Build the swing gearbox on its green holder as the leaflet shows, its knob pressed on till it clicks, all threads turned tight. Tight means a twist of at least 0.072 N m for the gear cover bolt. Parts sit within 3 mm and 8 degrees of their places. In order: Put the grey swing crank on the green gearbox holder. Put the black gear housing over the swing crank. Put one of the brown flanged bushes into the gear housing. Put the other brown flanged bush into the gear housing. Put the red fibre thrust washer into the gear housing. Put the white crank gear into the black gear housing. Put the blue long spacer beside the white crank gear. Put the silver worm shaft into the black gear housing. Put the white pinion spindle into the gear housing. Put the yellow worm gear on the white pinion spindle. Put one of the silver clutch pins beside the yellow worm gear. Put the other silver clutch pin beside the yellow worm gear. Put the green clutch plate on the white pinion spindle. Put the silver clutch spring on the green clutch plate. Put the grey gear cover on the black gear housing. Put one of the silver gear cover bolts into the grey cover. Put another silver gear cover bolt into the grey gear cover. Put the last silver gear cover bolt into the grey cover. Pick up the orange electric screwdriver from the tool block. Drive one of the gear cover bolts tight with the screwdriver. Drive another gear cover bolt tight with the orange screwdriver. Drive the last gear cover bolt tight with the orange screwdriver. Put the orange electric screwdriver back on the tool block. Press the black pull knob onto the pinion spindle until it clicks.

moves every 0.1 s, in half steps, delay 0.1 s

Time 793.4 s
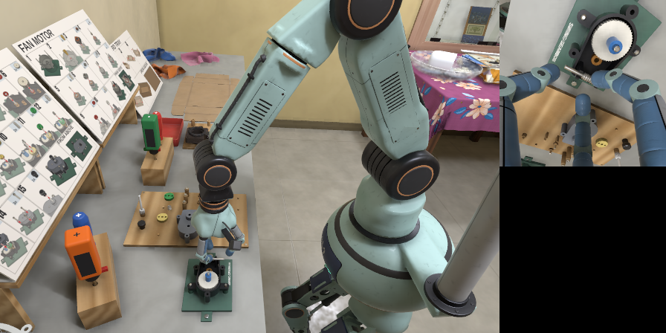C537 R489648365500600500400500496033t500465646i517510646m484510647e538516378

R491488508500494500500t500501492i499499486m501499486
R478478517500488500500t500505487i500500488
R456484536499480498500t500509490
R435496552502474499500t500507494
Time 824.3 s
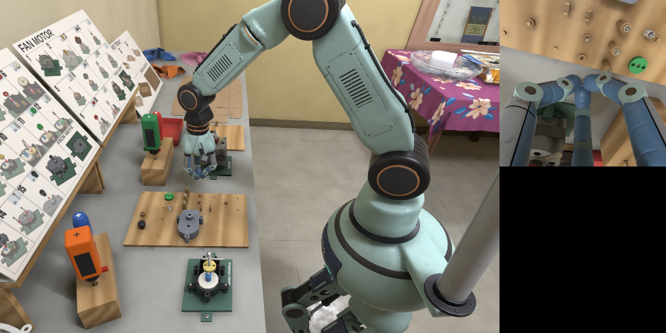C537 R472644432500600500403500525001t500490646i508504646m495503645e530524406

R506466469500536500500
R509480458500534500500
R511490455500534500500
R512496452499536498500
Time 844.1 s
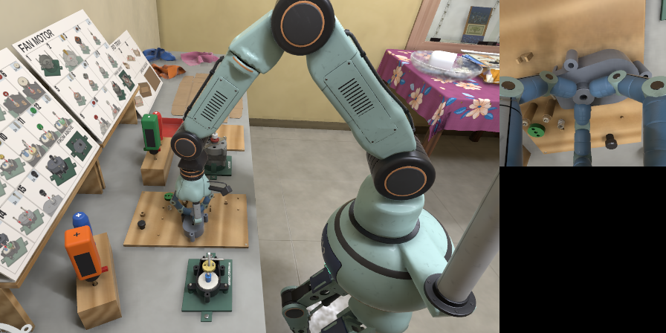C537 R476658402500600500433500425016t500484632i514508632m486508632e526524394

R586498502
R577500503
R556504501
R537508500
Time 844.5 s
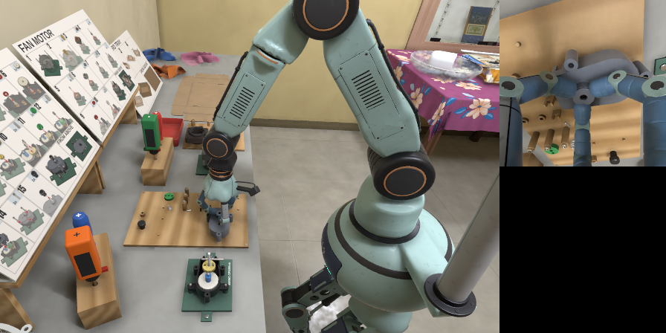C537 R492658403500600500433500425016t500484632i514508632m486508632e532520394

R518512499
R507512501
hold
R498502501
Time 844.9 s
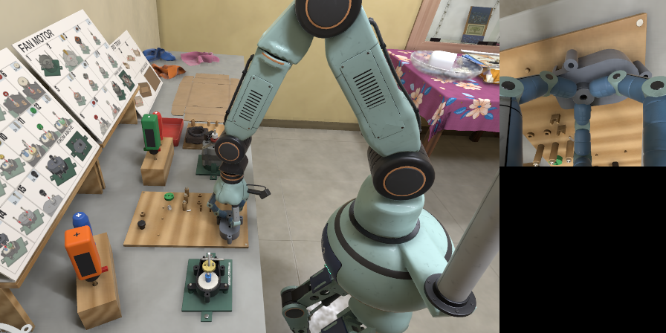C537 R497661403500600500433500425016t500484632i514508632m486508632e532520394

hold
hold
Rt500504498i492496495m508496495
Rt500501499i497499498m503499498
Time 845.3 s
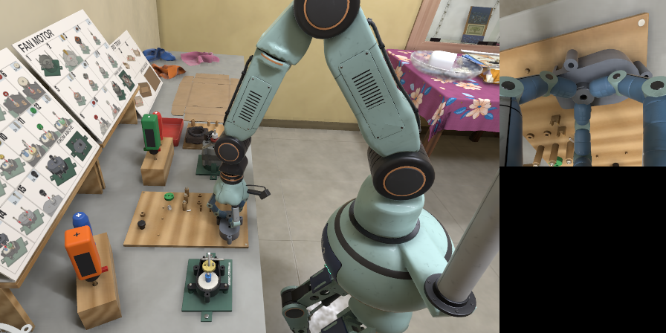C537 R497661403500600500433500425016t500484632i514508632m486508632e532520394

Rt500499500i501500500m499500500
Rt500497500i503502500m497502500
Rt500496500i504502500m496502500
hold
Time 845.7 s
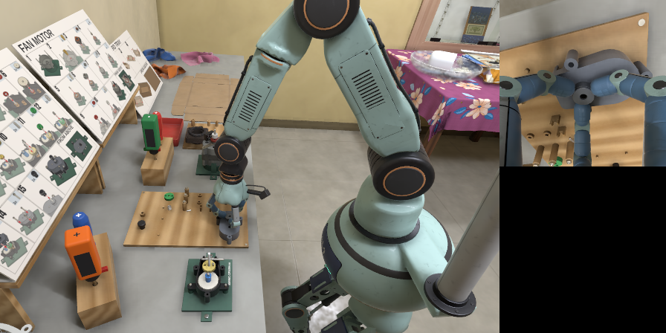C537 R497661403500600500433500425022t500481632i517509632m483509632e532520394

hold
Rt500499500i501501500m499501500
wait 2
R500498500t500499501
R500488500
R502478499
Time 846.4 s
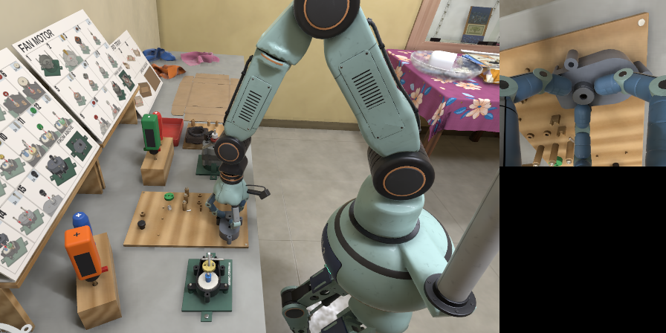C537 R497661403500600500433500425027t500479632i519511632m481510632e533519394

R502474499m500501501
R500480500
R498488501
hold
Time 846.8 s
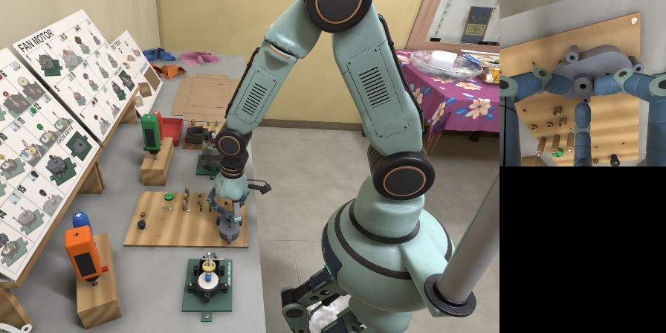C537 R497656403500600500433500425028t500478633i519511632m481511633e536517394

hold
hold
R500492500
R500486500
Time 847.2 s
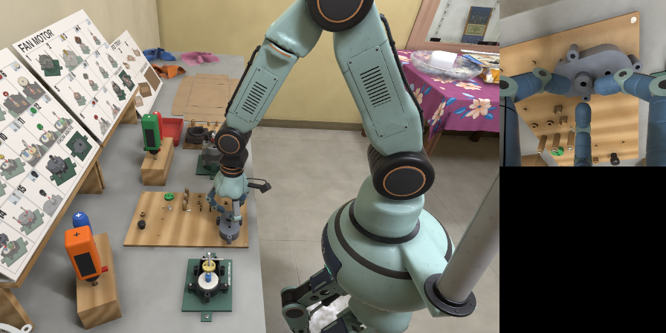C537 R497655403500600500433500425028t500478633i519511632m481511633e537517394

R500490500
hold
R500500500
hold
Rt500501502i495497502m505496502
Ri497498502
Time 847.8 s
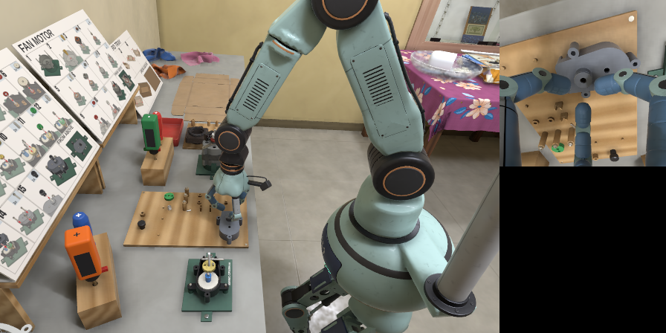C537 R497653403500600500433500425028t500478633i519511632m481511633e538516393

Rt500501502i498499503m505497502
Ri502501503m506497501
Rt500500501i502502504m506497501
Ri503502504m506497501
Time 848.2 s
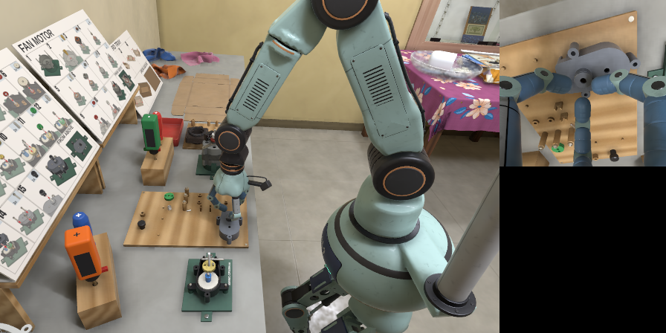C537 R497654403500600500433500425021t500479635i517509636m487508636e538516393

Rt500500501i503502504m506497501
Ri503502504m506497501
Ri503502503m506497500
Ri504502503m506496500
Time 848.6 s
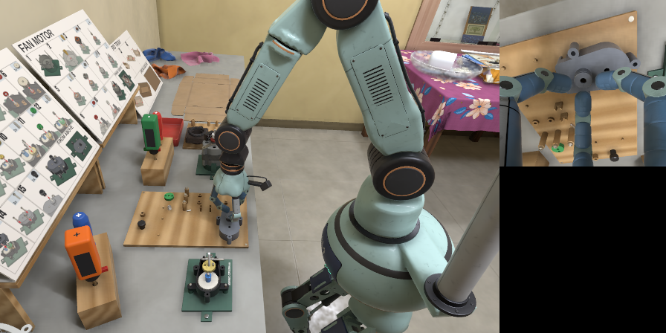C537 R497654403500600500433500425019t500479636i521512641m494504637e538516393

Rt500499501i504502503m505496500
Ri504502503m503498501
Rt500499501i503502503m501500502
R500498500500502500500t500499502i503501502m499501503
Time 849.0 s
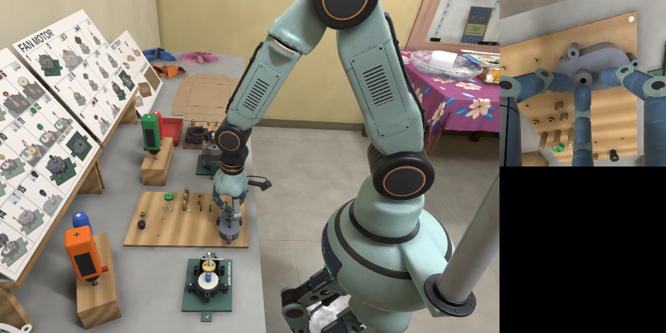C537 R497654403500600500433500425018t500478637i525515645m499500638e538516393

R494490501500512500500t500498503m498501503
R489484504500522500500t500497503m498501503
R482488508500528500500t500497503m497501503
R475496509500532500500t500497503m497501503
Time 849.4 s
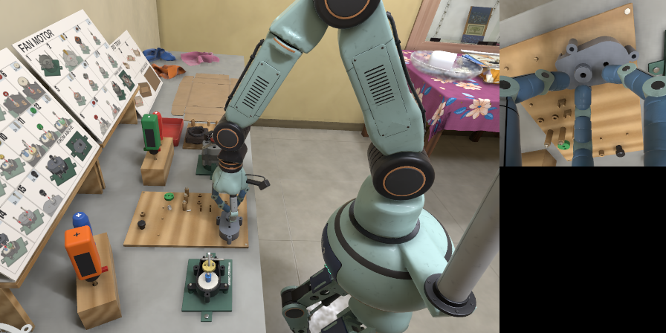C537 R496652404500600500427500432023t500476640i528516646m498502641e539515393

R472500511500536500500t500496503m497502503
R475500512500534500500t500496503m497502503
R475500512500534500500t500495503
R474500510501534502500
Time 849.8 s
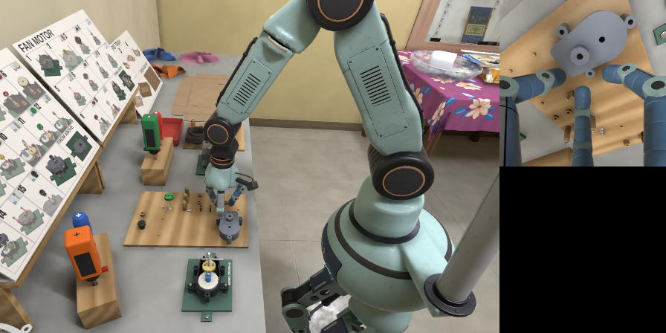C537 R490651406501600500412501453029t500471644i528516646m494503645e537517394

R474500510501536502500
R474500510498536501500
R474500510498534501500
R474500510500534500500
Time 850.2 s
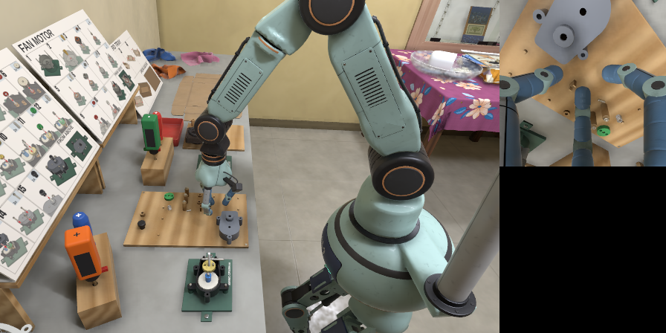C537 R484651408500600500402500478032t500468646i528516646m493504646e534519395

R474500510500534500500
R474500510500534500500
R475502512500534500500
R475502512501534502500
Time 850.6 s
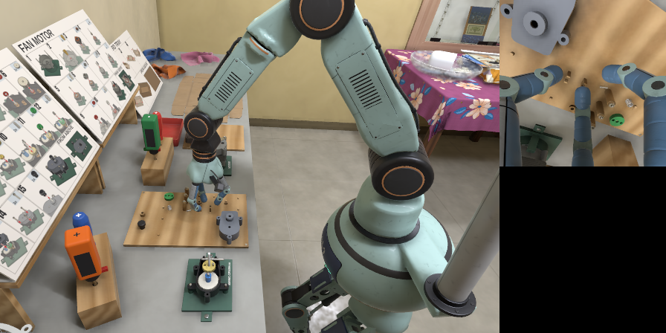C537 R478651410500600499400500505032t500468646i528516646m493504646e531521397

R474500510501534502500
R474500510500536500500
R474500510500534500500
R474502510500534500500
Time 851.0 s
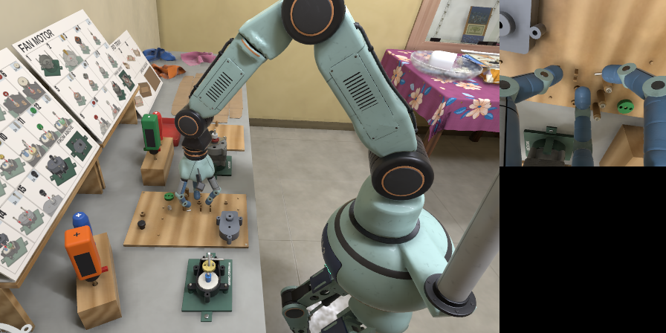C537 R473651413500600500405500531032t500468646i528516646m493504646e528524398

R478508510500534500500
R480514509500532500500
R485520506500526500500
R492524502501516502500
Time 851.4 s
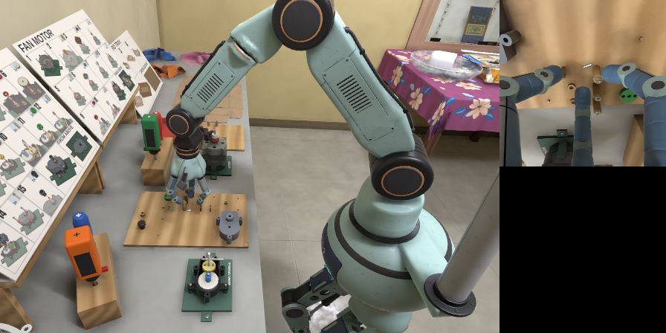C537 R467653415500600500416500554032t500468646i528516646m493504646e524527399

R497516499501508502500
hold
R500500500
hold
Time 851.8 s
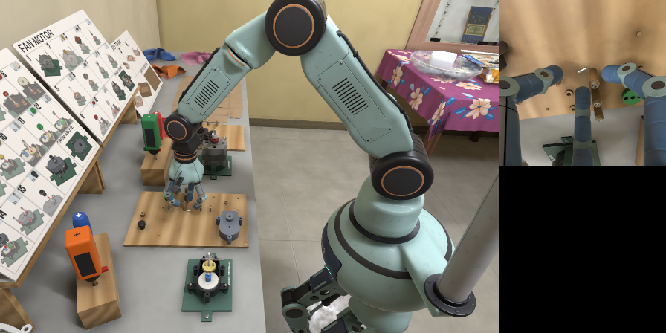C537 R466656415500600500421500561032t500468646i528516646m493504646e522529400

R501502502
R501510502
R499522503
R499528503
R501528502
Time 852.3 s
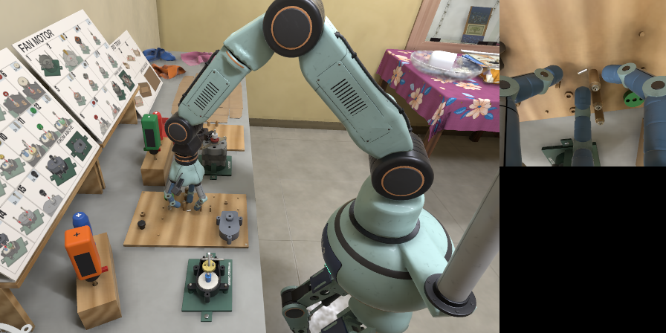C537 R466658416500600500421500561032t500468646i528516646m493504646e521531400

R500520500
R500512500
R503506496
R504502495
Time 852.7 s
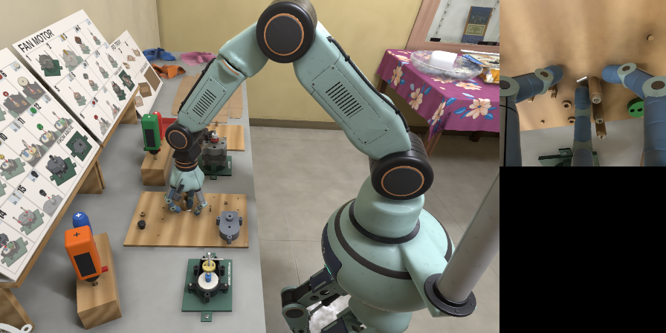C537 R466663416500600500421500561032t500468646i528516646m493504646e519533401

R503500494
R503500494
R504500495
R504500495
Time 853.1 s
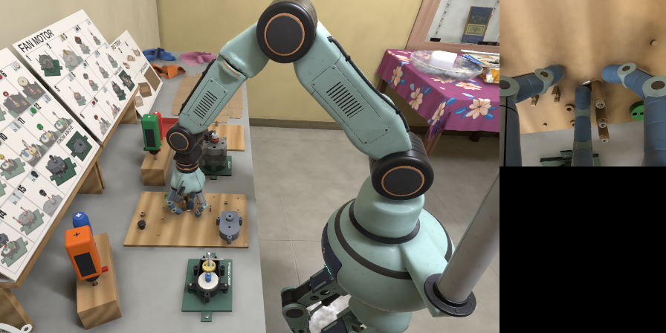C537 R467663415500600500421500561032t500468646i528516646m493504646e519533400

R503500494
R503500494
hold
hold
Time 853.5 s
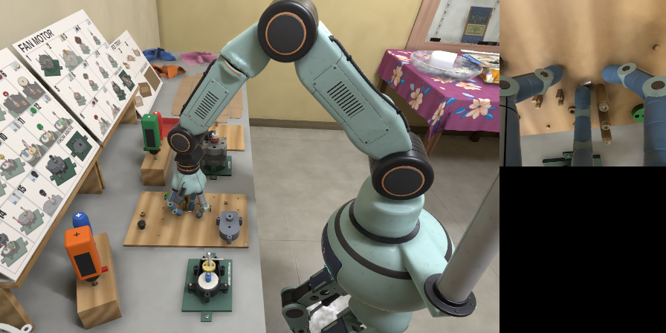C537 R468663413500600500421500561032t500468646i528516646m493504646e519532399

hold
R500500491
R498500485
R500500484
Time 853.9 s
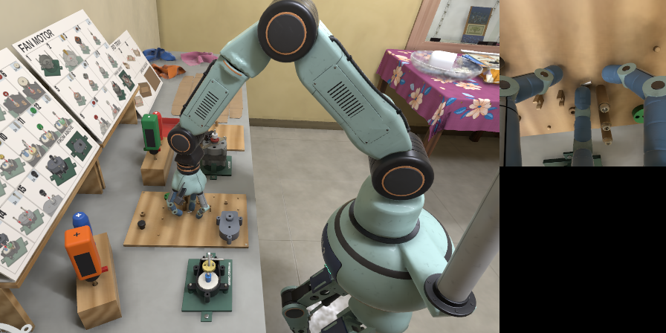C537 R468663413500600500421500561032t500468646i528516646m493504646e519532399

R501500486
R501500486
R503500485
R503500485
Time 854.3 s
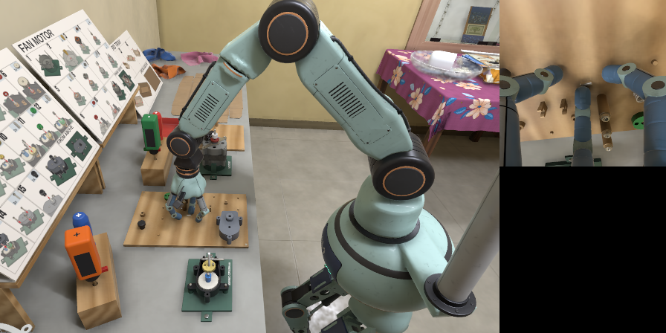C537 R468663409500600500421500561032t500468646i528516646m493504646e519532397

R503500485
R503500485
R503500485
R501500486
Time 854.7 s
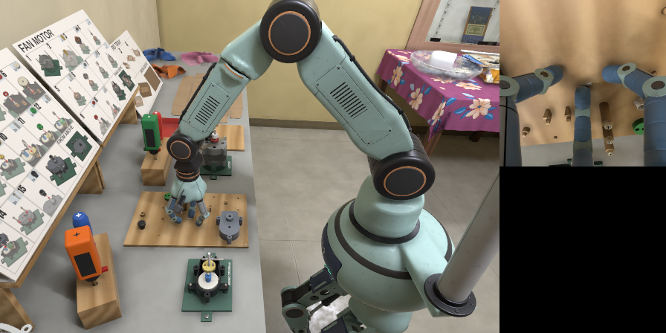C537 R469663406500600500421500561032t500468646i528516646m493504646e520531396

R501500486
R502500487
R501500490
R501500493
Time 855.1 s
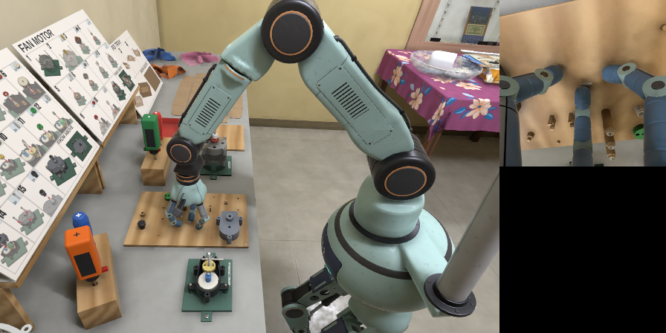C537 R469663403500600500421500561032t500468646i528516646m493504646e520531394

R501500493
R502500495
R502498495
R501488497
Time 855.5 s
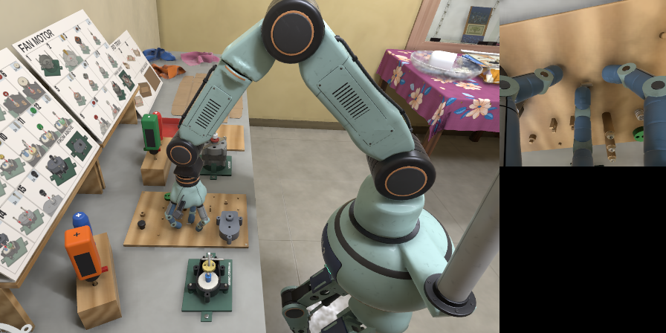C537 R469663401500600500421500561032t500468646i528516646m493504646e520531393

R499478503
R500476504
R499478503
R499488503
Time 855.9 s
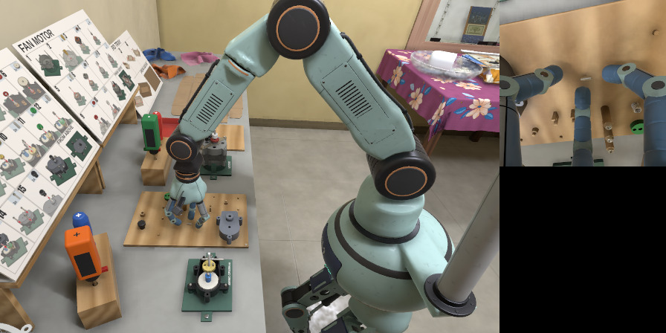C537 R470659401499600500421500561032t500468646i528516646m493504646e523528393

hold
R500500500
hold
R500502500
R494512501
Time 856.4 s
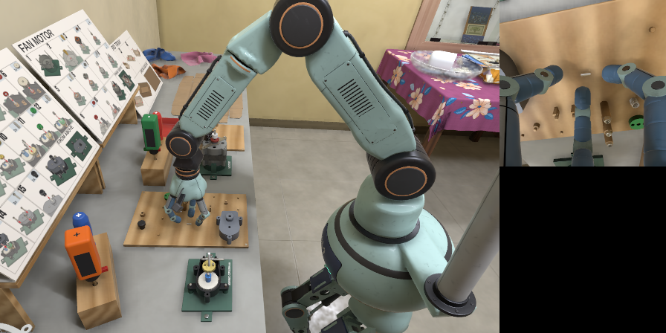C537 R469658401500600500421500561032t500468646i528516646m493504646e523528393

R489522501
R492526502
R497522499
R500512496
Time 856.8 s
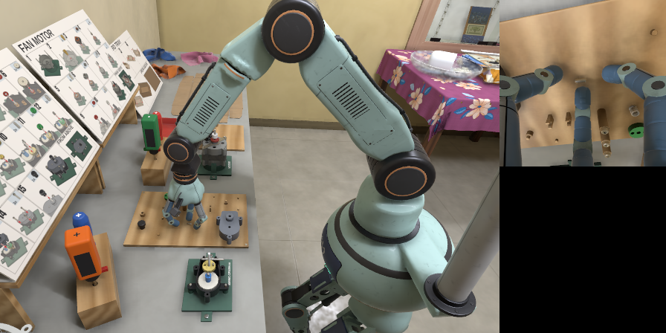C537 R468663402500600500421500561032t500468646i528516646m493504646e519531394

R500502491
R500500488
R501500490
R501500493
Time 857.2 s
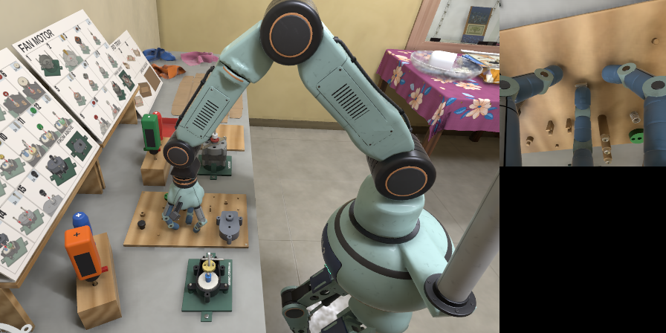C537 R468663400500600500421500561032t500468646i528516646m493504646e519531393

R501500493
R499500494
R500498496m500500501
R499486498
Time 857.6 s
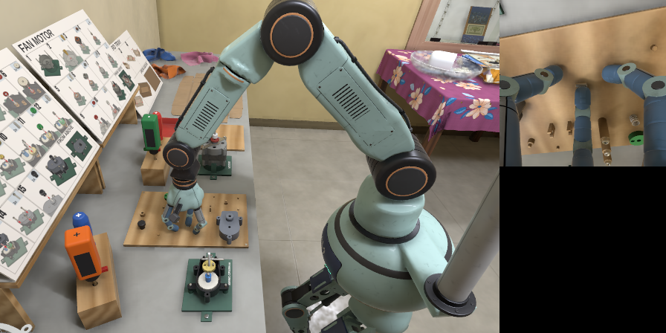C537 R468663398500600500421500561032t500468646i528516646m493504647e519531392

R500474500
R501470502
R499474503m500500499
R499486503
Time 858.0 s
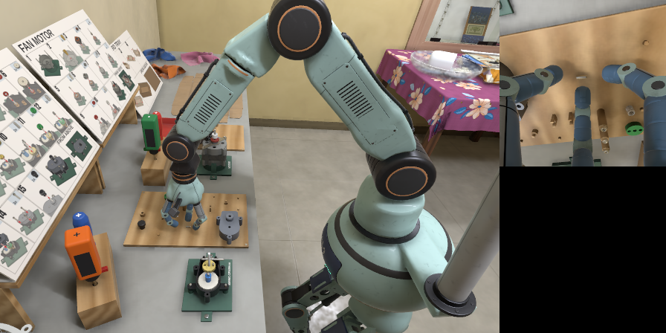C537 R468657399499600500421500561032t500468646i528516646m493504647e523528392

hold
hold
R503498501500486500500t500494496i505504494m497502493
R507496501500472500500t500498492i500500486m494503486
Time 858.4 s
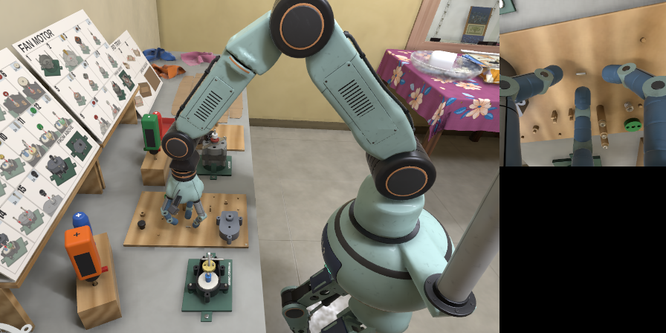C537 R468657399500600500420500560032t500468646i528516646m493504646e523528392

R507498501500468500500t500502487i499500487
R507502501500468500500t500507490i495497492
R507506501500468500500t500506495i492495498
R504508500499468498500i489494499m499501500
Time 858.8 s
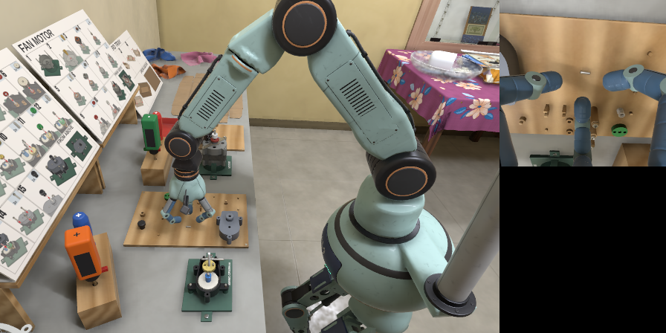C537 R470657399499600500407499536031t500472634i524514633m488507632e524527392

R502510499499470498500t500502499i489494500
R502510499500470500500t500505499i495498500
R502510499500472500500t500508499i496497500
R500510500500474500500t500503499i498499499m502499499
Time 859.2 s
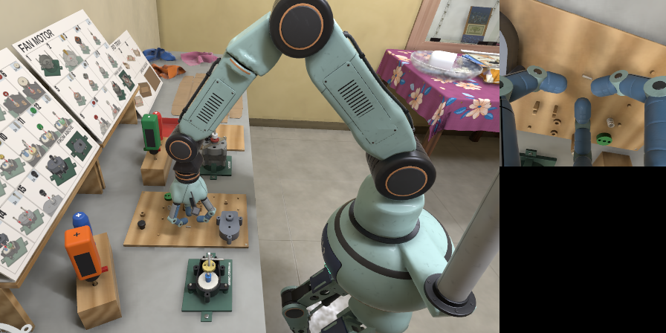C537 R470659399500600499401500513021t500477633i515509633m488507632e522528392

R500506500t500505497i492495495m507496495
R500502500500496500500t500505500i498499500m500500501
hold
Rt500504502m496502503
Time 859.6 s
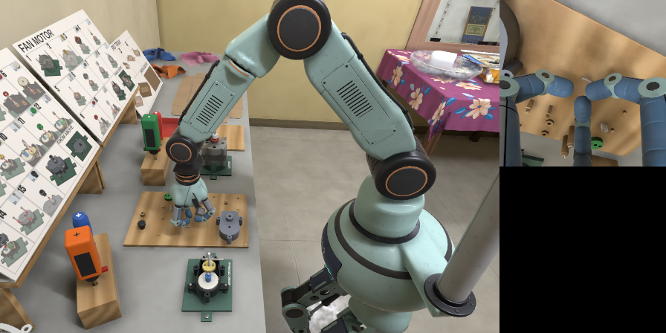C537 R470660399500600499400500507012t500482631i511506631m490506631e522529392

Rt500501500i498499499m502499499
Rt500502500i501500500m499501500
hold
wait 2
R501512502500498500500
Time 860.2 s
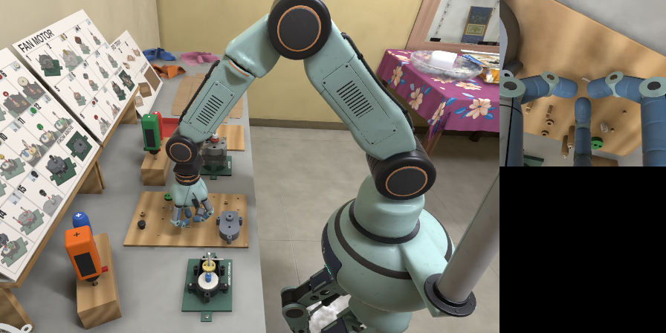C537 R470660399500600499400500507013t500486632i512507632m488507633e522529392

R501524502
R500530500500498500500
R500528500
R500520500
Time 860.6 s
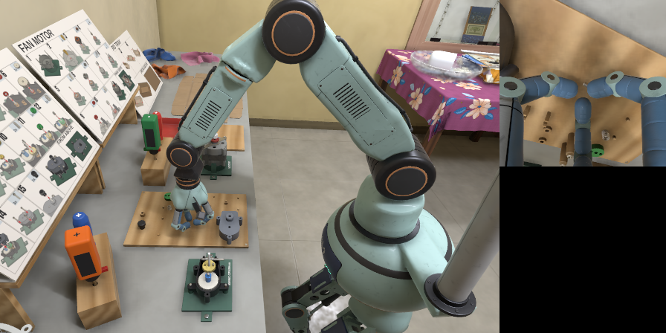C537 R470664399500600499400500506013t500486632i512507632m487508633e519531392

R500512500
R500506500
hold
hold
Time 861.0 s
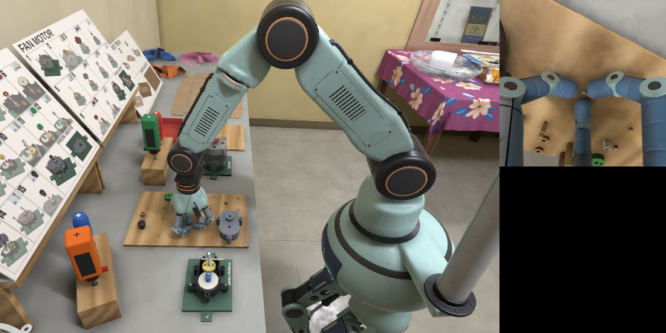C537 R470667399500600500400500505013t500486632i512507632m488507633e518533393

Rt500504500i496498500m504497500
hold
Rt500504500m504497500
Rt500504500i496498500m505498500
Rt500504500i496498500m505498500
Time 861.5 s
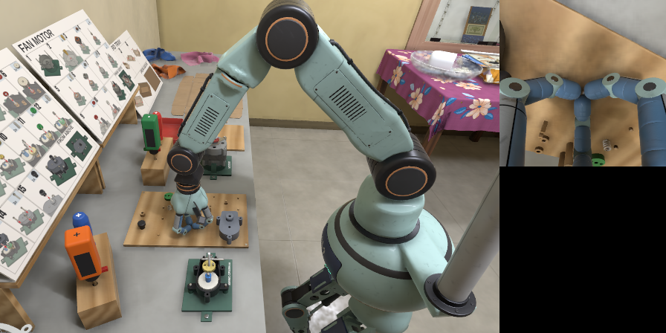C537 R470667399500600500400500505004t500490632i509505632m491505633e518533393

Rt500504500i500501500m500501500
R500498500t500500499i498500499m502499499
R500492500t500501498i496498497m504498497
R500484500t500501498m505497496
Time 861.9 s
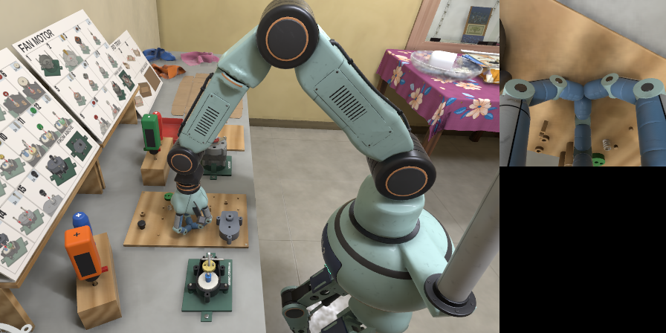C537 R470667399500600500400500505002t500493633i509505633m492505633e518533393

R500478500t500503498i495497496m506497496
R500474500t500501500i497499498m503499498
R500474500
R500480500t500502499i495498497m504498497
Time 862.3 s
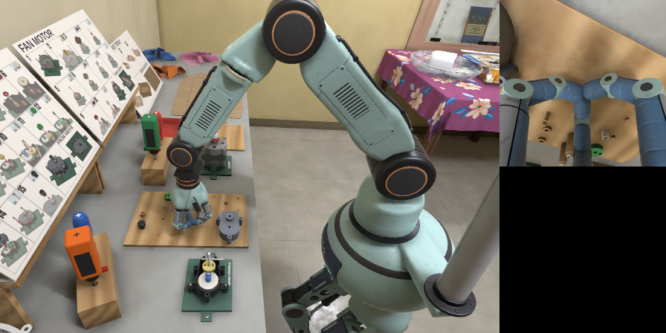C537 R470663399500600500400500505000t500492632i508504633m493503633e520530392

Rm505498496
hold
hold
hold
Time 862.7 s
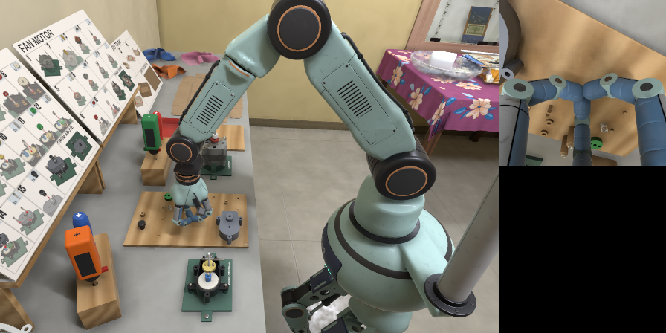C537 R470660399500600500400500505000t500493632i508504633m493503633e522529392

R493500504501488497500
R486500508502478492500
R482500508501474490500
R482500508501474490500
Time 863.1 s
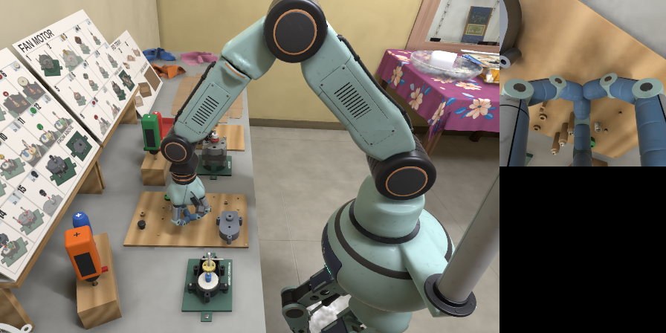C537 R468660400505600501400505492000t500493632i508504633m493503633e520531392

R483500507501476490500
R483500507501476490500
R482502508502476492500
R482500508502474492500
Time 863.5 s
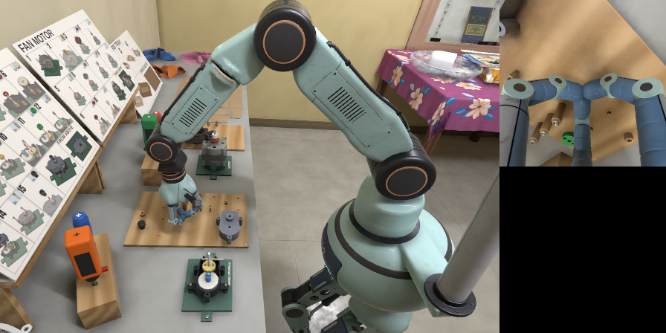C537 R464660402512599504404512474000t500493632i508504633m493503633e516535393

R483500507504474491500
R483500507504476491500
R483500507504476491500
R483500507504474491500
